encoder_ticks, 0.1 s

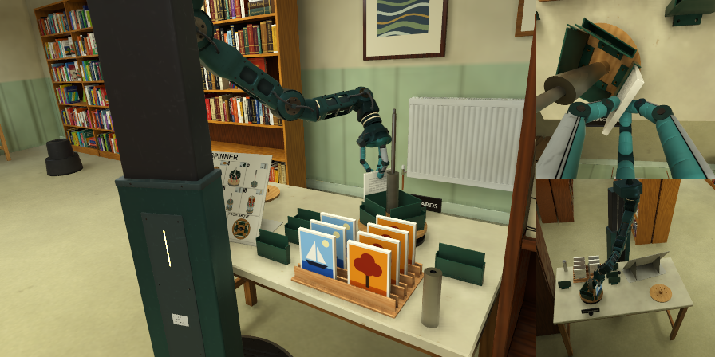R joints 49 43 50 -43 -93 -89, 365 -449 911, -2 -6 -100, 78 62 -5, 5, tips 0 -18 153, 6 4 151, -6 4 151. Torso joints 746. Base. Camera -884 -548 1333, 88 34 -32, 33 -94 -8
2601,2541,2620,1557,985,1035,5,0,-18,153,6,4,151,-6,4,151,746,0,0,2048

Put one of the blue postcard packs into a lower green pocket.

2601,2539,2625,1558,983,1033,6,0,-19,153,7,4,151,-7,4,151,746,0,0,2048
